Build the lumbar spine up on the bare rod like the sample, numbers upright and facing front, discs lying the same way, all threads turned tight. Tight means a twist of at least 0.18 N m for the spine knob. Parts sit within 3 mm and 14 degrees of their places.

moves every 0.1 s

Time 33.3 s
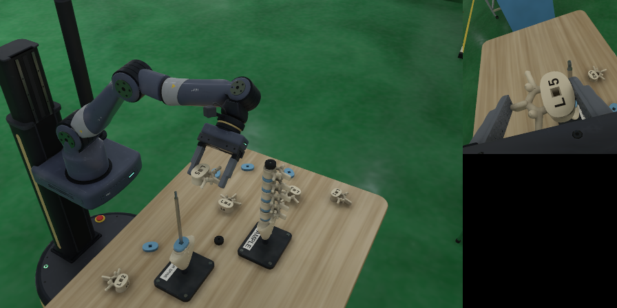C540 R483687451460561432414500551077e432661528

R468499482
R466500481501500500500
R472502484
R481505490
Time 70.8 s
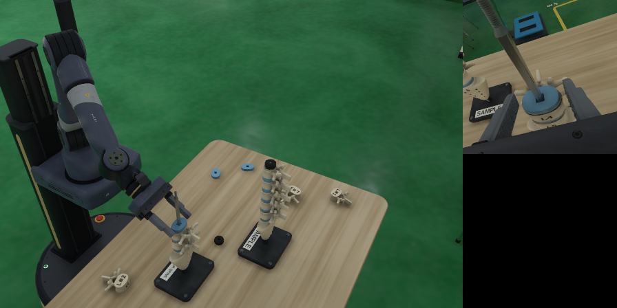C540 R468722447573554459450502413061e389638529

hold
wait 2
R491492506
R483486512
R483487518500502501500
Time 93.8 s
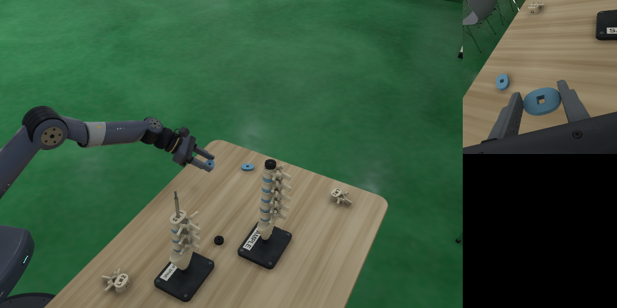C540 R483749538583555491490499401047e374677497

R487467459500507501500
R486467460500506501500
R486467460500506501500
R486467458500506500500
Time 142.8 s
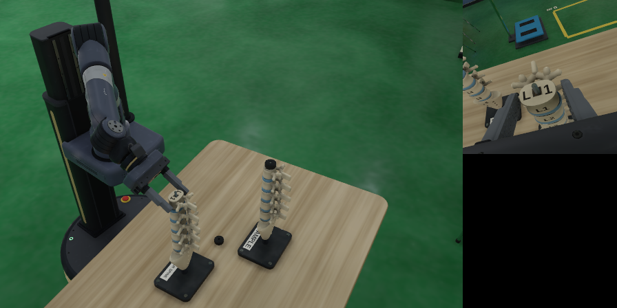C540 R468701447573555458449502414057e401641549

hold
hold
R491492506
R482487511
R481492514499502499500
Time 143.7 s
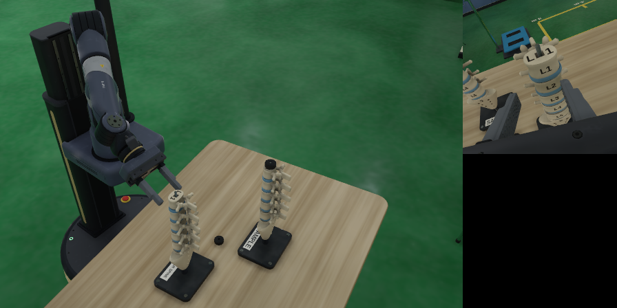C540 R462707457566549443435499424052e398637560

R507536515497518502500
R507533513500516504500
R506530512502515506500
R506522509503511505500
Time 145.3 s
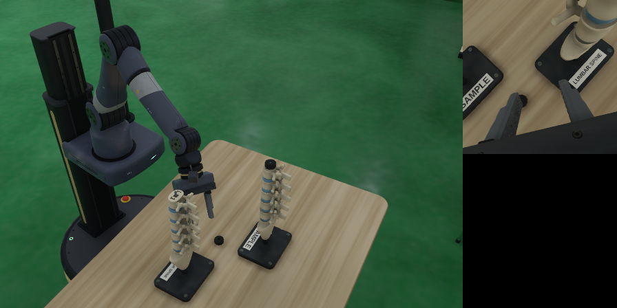C540 R479746473516588456411493454052e420645552

R512521509517502506500
R512520508517502506500
R512519507517502507500
R513519507518502506500
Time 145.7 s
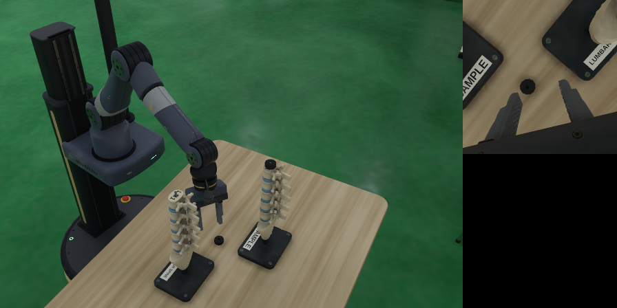C540 R485755476505598479410495456052e429654543

R513518507518501505500
R511516506515501504500
R508512505511501503500
R504507503507500502500
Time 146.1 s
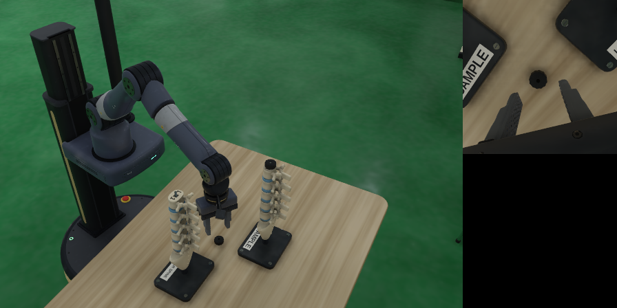C540 R489762478499600500410499457052e436665535

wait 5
R499499500
hold
hold
R499507500
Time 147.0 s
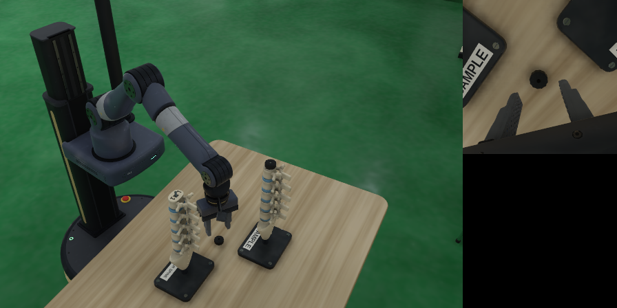C540 R489762478499600501410499457052e437666534

R500516500
R500522501
R500523501
R500520501
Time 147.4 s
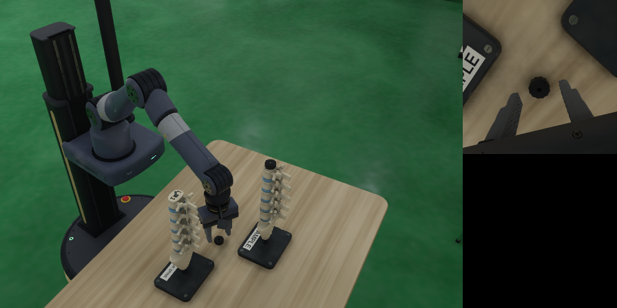C540 R490771478499600501410499456052e439670532

R500515500
R499508500
hold
hold
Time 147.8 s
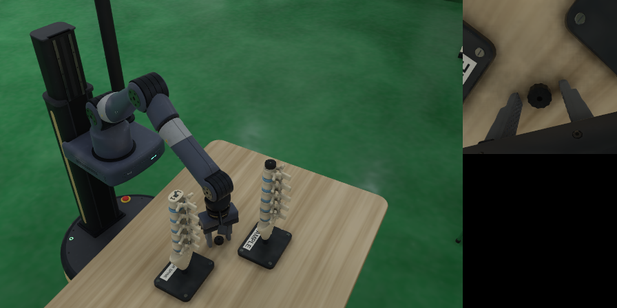C540 R490775478499600501410499456052e440672531

R500499501500500500466
hold
hold
R499499500
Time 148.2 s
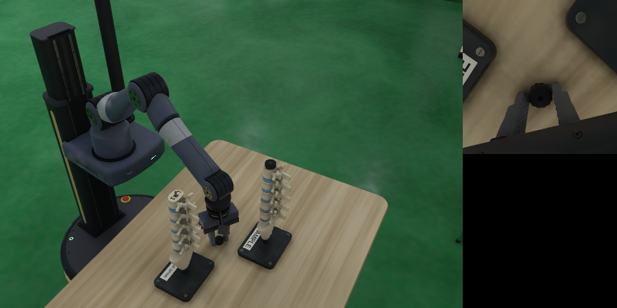C540 R490775479499600501410499456029e440672531

hold
hold
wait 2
R499491500
R499482500
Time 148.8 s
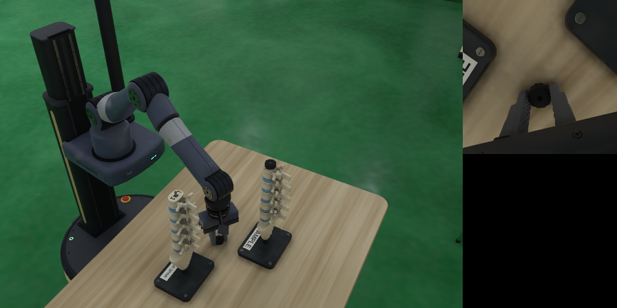C540 R490774478499600501410499456028e440671532

R499473501
R499469501
R500472501
R499480500
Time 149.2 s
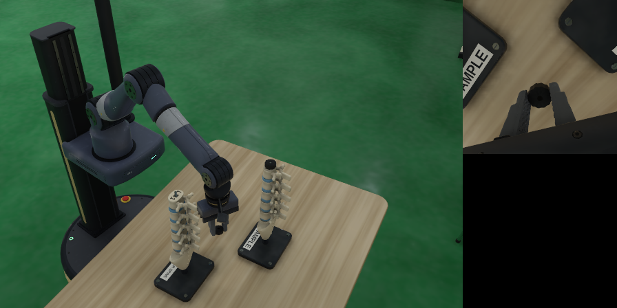C540 R490762478499600501410499457028e437667534

R499489500
R499496500
hold
hold
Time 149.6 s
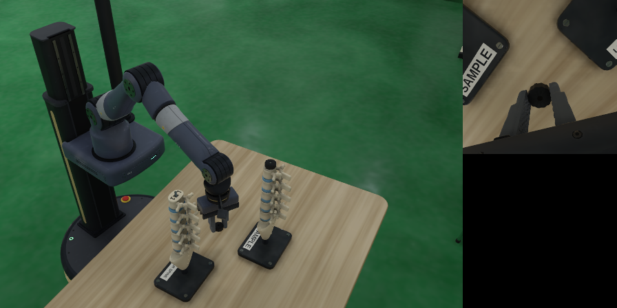C540 R490759478499600501410499457028e437666535

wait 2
R499498501
R499493501e499493501
R499487501e500486501
R499482500e500481500
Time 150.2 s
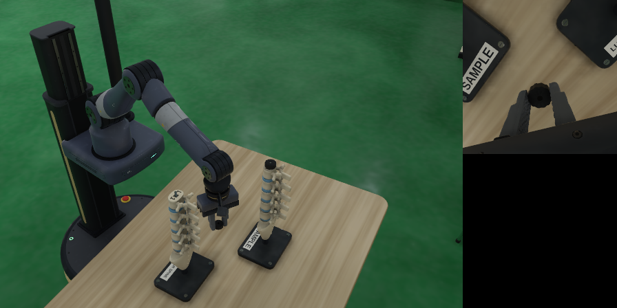C540 R490756478499600501410499457028e437663535

R499477500e500478500
R500472500e499476501
R500472501e499476501
R499475501e499477501
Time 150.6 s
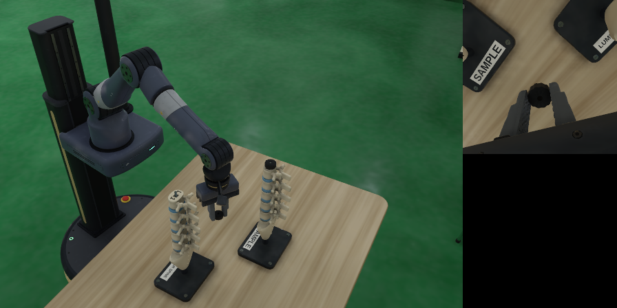C540 R490745478499600501410499457028e437653535

R499479500e499479500
R499479500e500479500
R499477500e499478501
R499478501e499478501
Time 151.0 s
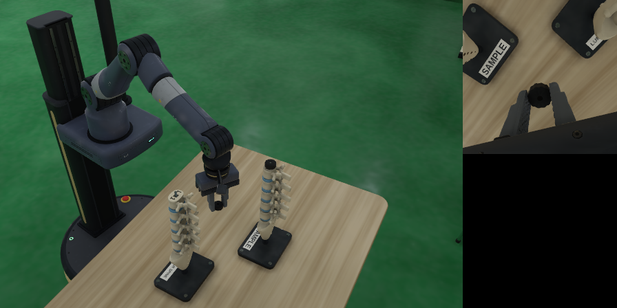C540 R490736478499600501410499457028e437643535

R499478501e499478501
R499478500e500478500
R499477500e500478500
R499478501e500478500
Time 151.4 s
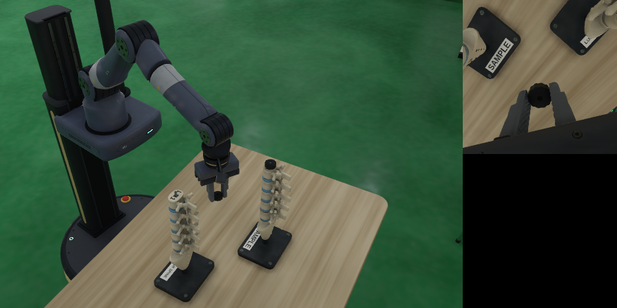C540 R490726478499600501410499457028e437634535

R499479501e500478500
R499483500e500479499
R499489500e500486499
hold
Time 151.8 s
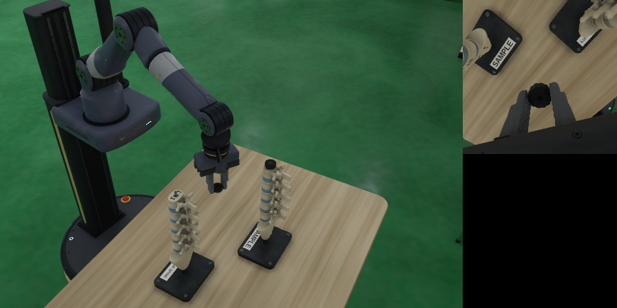C540 R490719478499600501410499457028e437625535

R499498501
hold
hold
hold
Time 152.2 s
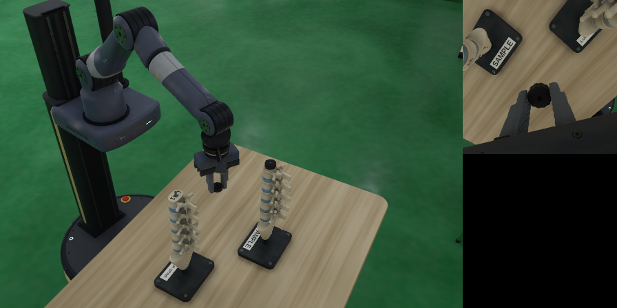C540 R490719478499600501410499457028e437625535

R492489495500502500500
R485478489500504500500
R477467483500506500500
R474462480500507500500
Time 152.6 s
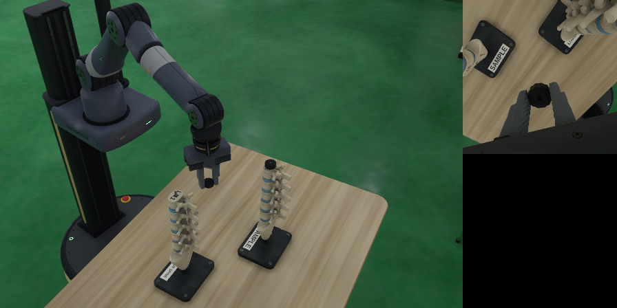C540 R483709472499600501407499463028e433623534

R472461477501508500500
R471462476501508501500
R470465472500508501500
R472471469499508500500
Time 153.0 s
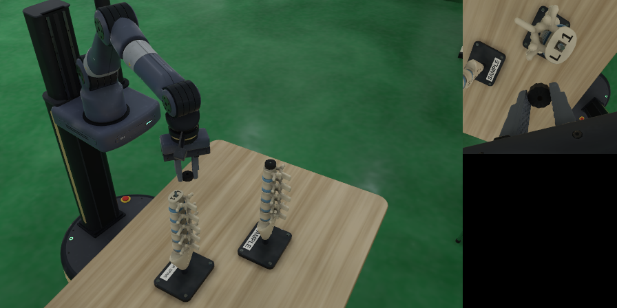C540 R471693461499600502403499474028e426621531

R476480470499506499500
R483489476499504499500
R491495486
hold
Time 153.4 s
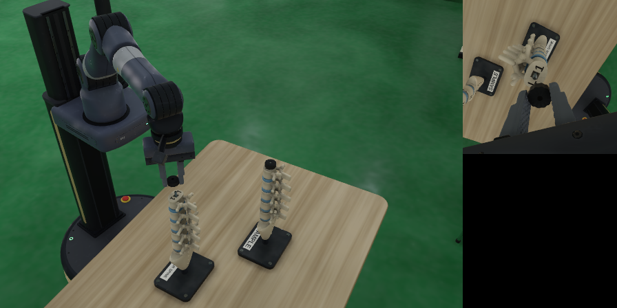C540 R465689451500600501402500480028e423625525

hold
hold
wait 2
R500499502
hold
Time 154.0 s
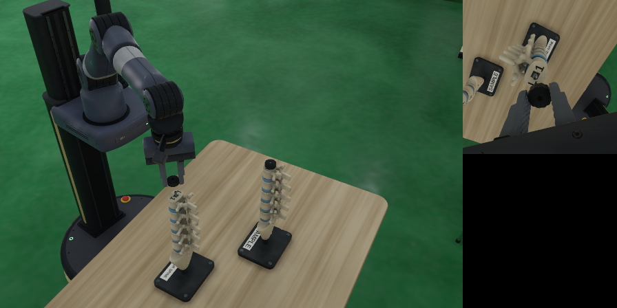C540 R465689452499600501402500480028e423625525

hold
hold
R501501494
R503503488
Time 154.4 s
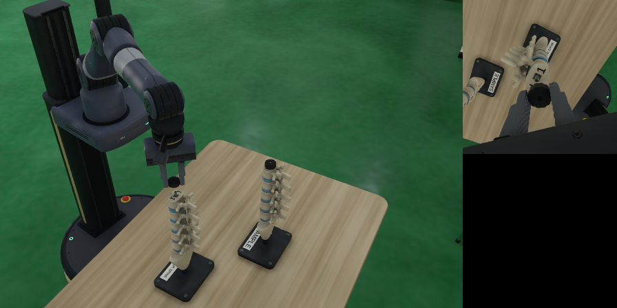C540 R466690450499600501402500480028e424626524

R502506489
R500506495
R499506500
R499507501
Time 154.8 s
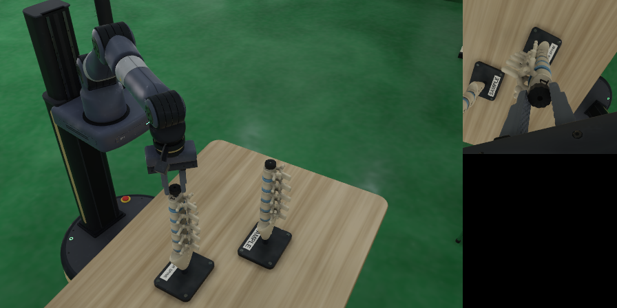C540 R466693448500600501402500480028e425630522

R500508501
R500507501
R499504501
hold
hold
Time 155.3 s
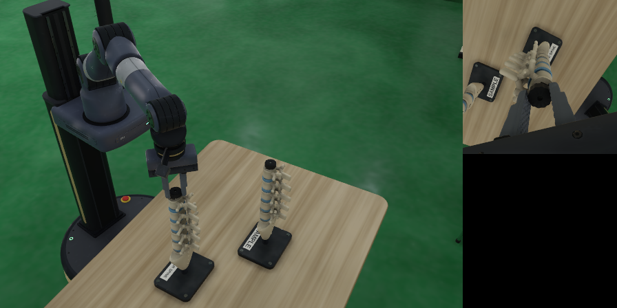C540 R466695448499600501402500479028e425630521

R499501501500515500500
R499500501500531500500
R499500501500544500500
R499500501500553500500
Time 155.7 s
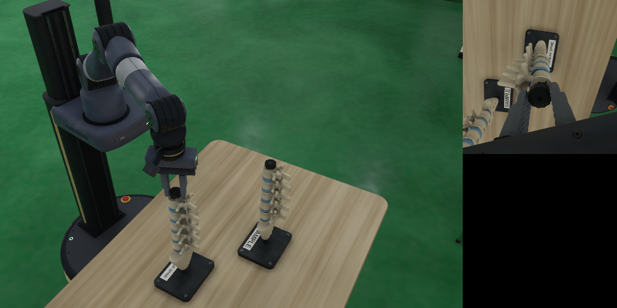C540 R466695448500600501402499520028e425630522

R499500501500557500500
R499500502500558500500
R499500502500558500500
R499500502500557500500
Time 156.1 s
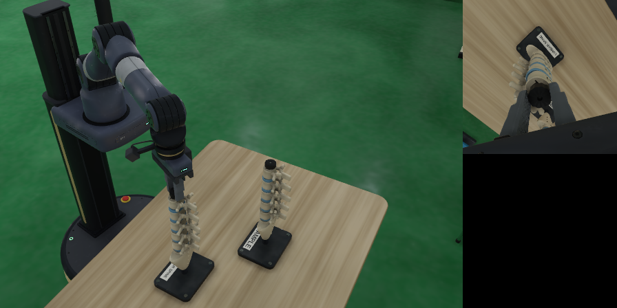C540 R466695448500600500452500588028e425629522

R499500502501558500500
R499501502501559500500
R499501502500557500500
R499501502501558500500
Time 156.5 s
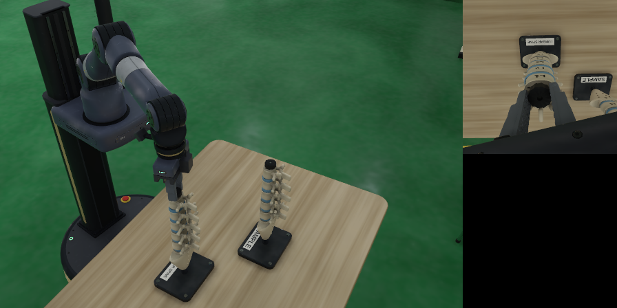C540 R466695448499600500536500593028e425629522

R499501502501558499500
R499501502500558500500
R499501501501558500500
R499501501501558499500
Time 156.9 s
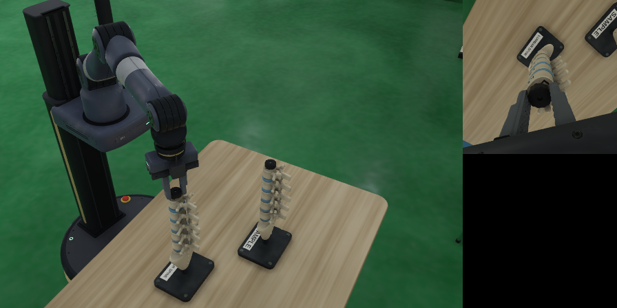C540 R466695448499600500595501532028e425630522

R499501501500558499500
R500501501500558499500
R500501501500557499500
R500501501500558499500
